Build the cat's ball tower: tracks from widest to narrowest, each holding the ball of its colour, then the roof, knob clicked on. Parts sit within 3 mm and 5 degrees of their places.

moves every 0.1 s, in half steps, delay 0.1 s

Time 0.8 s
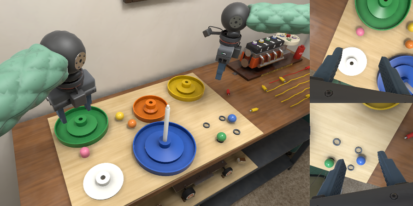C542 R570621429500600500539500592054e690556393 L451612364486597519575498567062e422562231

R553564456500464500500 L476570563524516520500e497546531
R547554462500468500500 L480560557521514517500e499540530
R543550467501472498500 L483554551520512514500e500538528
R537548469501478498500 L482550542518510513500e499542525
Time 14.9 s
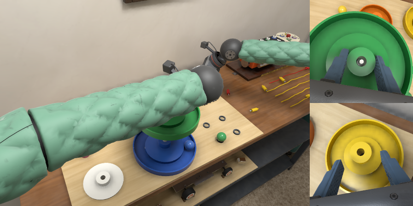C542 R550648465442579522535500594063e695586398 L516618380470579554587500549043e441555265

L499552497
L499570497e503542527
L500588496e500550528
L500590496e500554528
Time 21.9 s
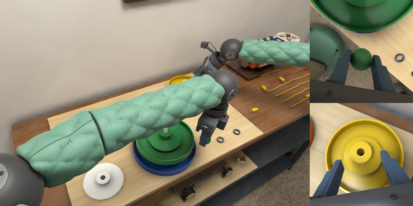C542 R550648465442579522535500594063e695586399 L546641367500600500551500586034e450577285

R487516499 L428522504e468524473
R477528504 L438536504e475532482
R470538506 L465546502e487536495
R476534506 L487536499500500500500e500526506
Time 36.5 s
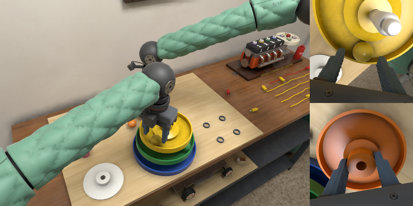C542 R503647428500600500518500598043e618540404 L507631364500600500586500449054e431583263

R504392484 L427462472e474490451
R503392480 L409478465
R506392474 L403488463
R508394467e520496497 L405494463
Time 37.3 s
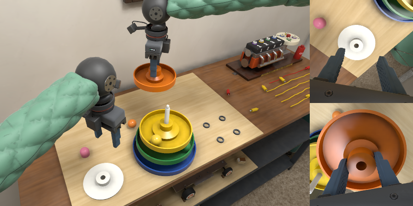C542 R507606414500600500518500598043e632529397 L470625351500600500586500449054e418584236

R525442407 L456498481
R526464403 L480496490
R529486402
R527506401
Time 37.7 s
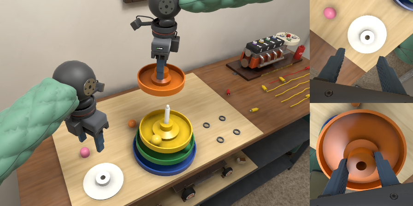C542 R513598394500600500518500598043e639523392 L463625349500600500586500449054e417585232

R526518405
R519524428
R510522457
R503514480
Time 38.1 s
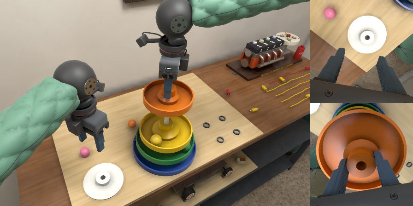C542 R517602380500600500518500598043e641521390 L464625349500600500586500449054e417585233

hold
hold
hold
hold
hold
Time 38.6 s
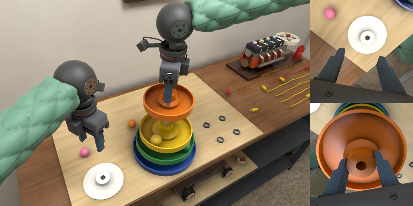C542 R517604378500600500518500598043e640521390 L464625349500600500586500449054e417585233

hold
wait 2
R500506496
R499518497
R501528498e479518516
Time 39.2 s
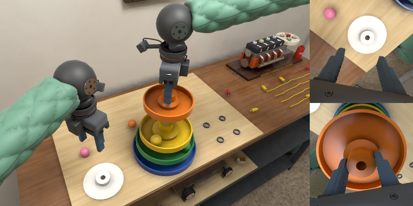C542 R517606378500600500518500598043e640521391 L464625349500600500586500449054e417585233

R501532498
R501532498
R499532497
R500534496
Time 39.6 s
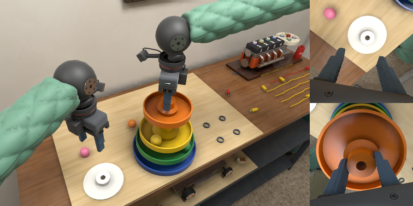C542 R517613379500600500518500598043e639524392 L464625349500600500586500449054e417585233

R501536496
R501534498
R501532498
R500526496
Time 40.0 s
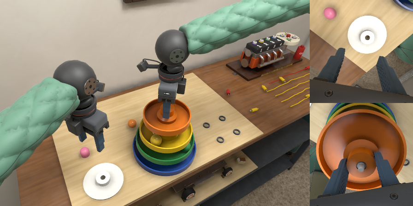C542 R517622379500600500518500598043e636526394 L464625349500600500586500449054e417585233

R501520496502500501514
R501510496
hold
hold
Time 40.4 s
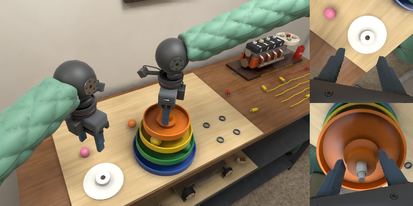C542 R517625378500600500518500598057e635526395 L464625349500600500586500449054e417585233

hold
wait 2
R499480497 L506504513497496501500
R503460499500500500533 L515510534495490502500e517498550
R515434501 L525518563493482502500e531500582
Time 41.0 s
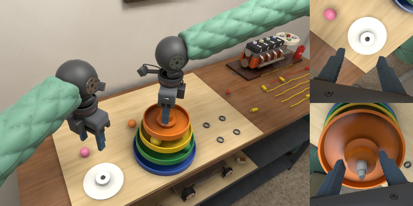C542 R517622379500600500518500598057e636526394 L465627352500600498588499452054e418584237

R529418507 L534524586490476503500e543506606
R554422516 L537532598488474504500e554512621
R579446524 L537530598488472504500e561514620
R594472529e591548507 L536530595490472505500e567514616
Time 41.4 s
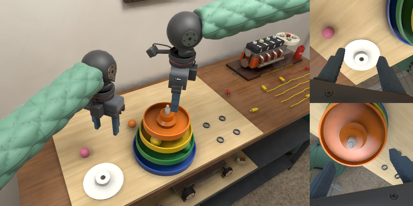C542 R527608382499600500518500598090e652526392 L472633372499599489595498469054e429584260

R600488530e596562511 L537530598490472505500e577516617
R601500532 L537532598488472504500e585520618
R599504532 L534534595488472504500
R599508532 L534540590490476505500
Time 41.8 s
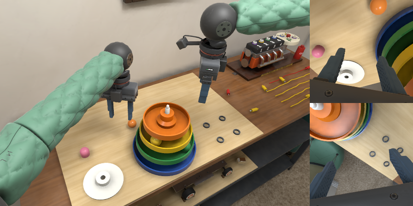C542 R546607389499600500518500598090e670537393 L479639391499598480599498487054e440586277

R598510529 L532546583494482504500
R598512529 L525546557497488503500
R594512530 L513538528e544528541
R571508521 L502520507
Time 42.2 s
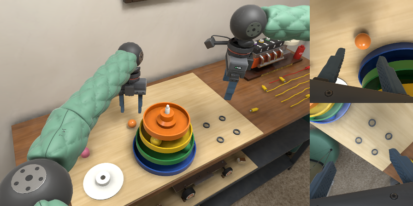C542 R567610396499600500518500598090e691558393 L485649406500597475600500499054e457592295

R545504511
R520500503
R506498500
hold
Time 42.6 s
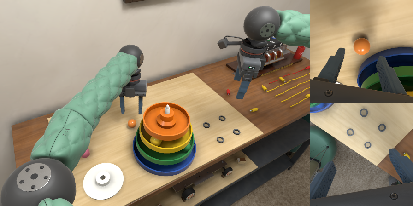C542 R576611399500600500518500598090e700574392 L485651407500597476600500499054e458593296

hold
hold
L501508492
L501522487
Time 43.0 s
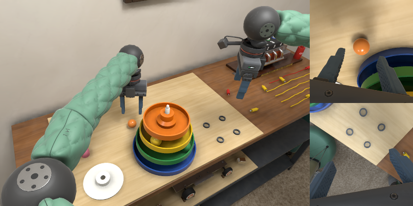C542 R576611399500600500518500598090e700575392 L485652407500597476600500499054e457593296

R500496496 L499542485
L500552483
L500548483
L501530487500500500477e506522507
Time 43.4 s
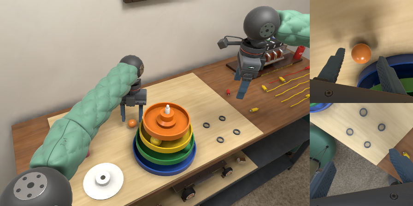C542 R576611399500600500518500598090e700575392 L485662404500597476600500499054e455599294

Re494502504 L500514494e508512512
hold
L501500496
hold
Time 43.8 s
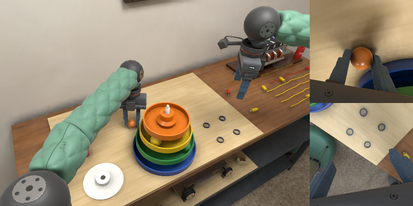C542 R576611399500600500518500598090e700576393 L485664403499597476600500499034e455599294

L501500496500500500496
hold
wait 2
L500482496501502498500
L498462493503508499500
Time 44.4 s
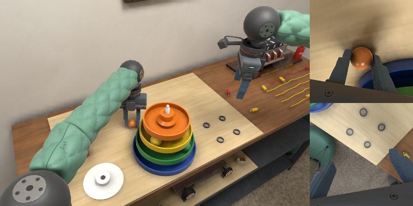C542 R576611399500600500518500598090e700575393 L485664403499597475600500499034e455599294

L491434479507518498500
L485418460510526497500e468462466
L476412439511532494500e451456445
L476420429511534494500e446470439
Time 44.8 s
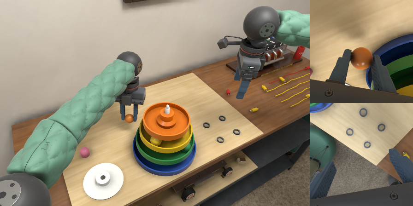C542 R576611399500600500518500598090e700575393 L482648396498598482598499481034e446590284

L486424424510534495500e448478435
L502422423510534495500e455474438
L520424424510536495500e464472443
L532424427510536495500
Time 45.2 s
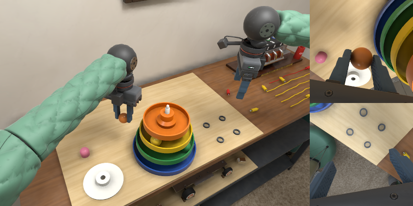C542 R576611399500600500518500598090e700575393 L481635383497599490592498460034e437585272

L542424430510534495500
L546430436510532495500
L537448454508524497500
L527464470503516497500
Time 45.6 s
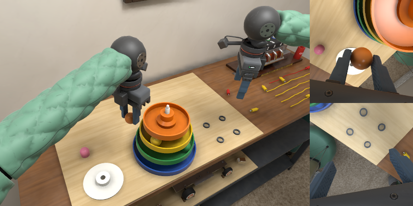C542 R576611399500600500518500598090e700576393 L490620369499600499579500439034e430580260

L515482484501508496500
L507492494501504498500
hold
hold
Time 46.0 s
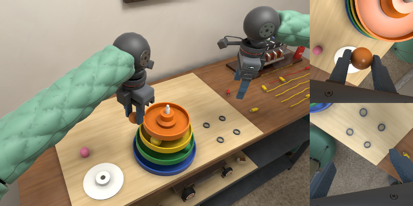C542 R576611399500600500518500598090e700576393 L492617367500600500576500435034e429579258

L518500498
L538504502e515500527
L562512505e525500542
L574520507
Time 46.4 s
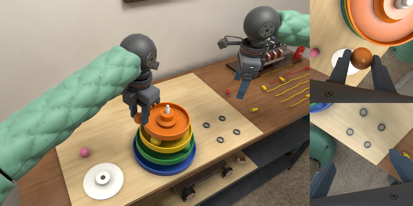C542 R576611399500600500518500598090e700576393 L497618367500600500576500435034e430578260

L561534504
L534542500
L514538497
L503524497500500500510
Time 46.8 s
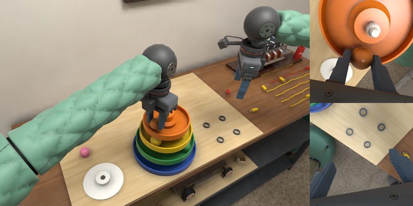C542 R576611399500600500518500598090e700575393 L508627369500600500576500435034e434582267

L501510498500500500509
hold
hold
hold
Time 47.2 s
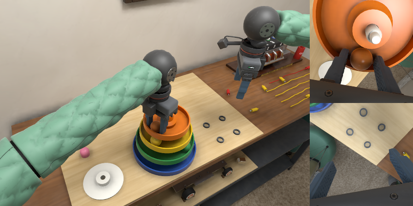C542 R576611399500600500518500598090e700576393 L509629369500600500576500435043e434583267

hold
hold
hold
hold
L501480496
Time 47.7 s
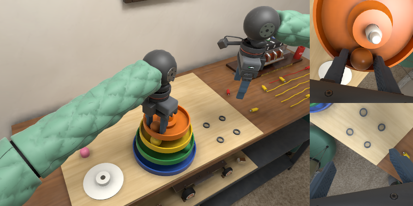C542 R576611399500600500518500598090e700575393 L508629369500600500576500435043e434583267

L500462496500500500519
L494448493e504476500
L483450487
L461476474
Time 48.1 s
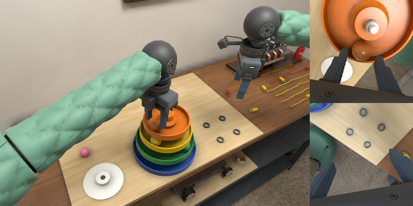C542 R576611399500600500518500598090e700575393 L507620368500600500576500435062e434578266

L438512461
L422540453
L422550451e458540437
L426554452e463534439
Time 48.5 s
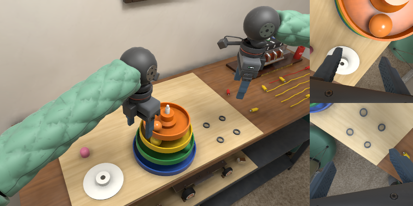C542 R575611399500600500518500598090e700575393 L492626359500600500576500435062e425584253

L428556453
L426558452
L425562454
L430566458
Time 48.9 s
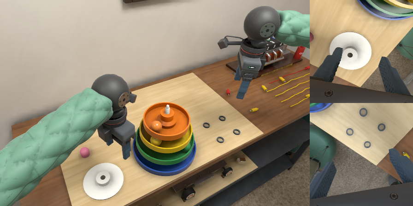C542 R576611399500600500518500598090e700576393 L479638351500600500576500435062e419589242

L440568462e480542452
L459556472e488534470
L480538484e495524490
L494520493e500516500
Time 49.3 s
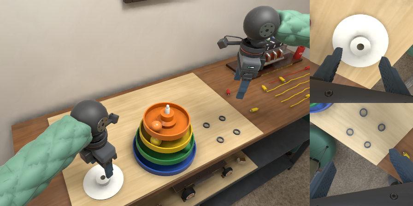C542 R576611399500600500518500598090e700576393 L467652344500600500576500435062e415598230

hold
hold
hold
hold
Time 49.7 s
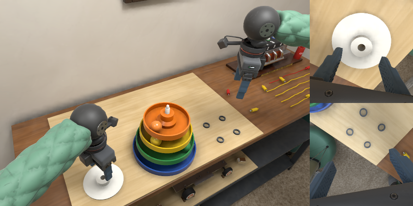C542 R576611399500600500518500598090e700576393 L467652344500600500576500435062e415598229

hold
L501508498
L501522498
L501540498
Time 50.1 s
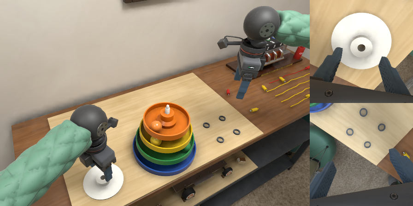C542 R576611399500600500518500598090e700576393 L467654344500600499576500435062e415599229

L501550498
L501546498
L499530497
L501512498
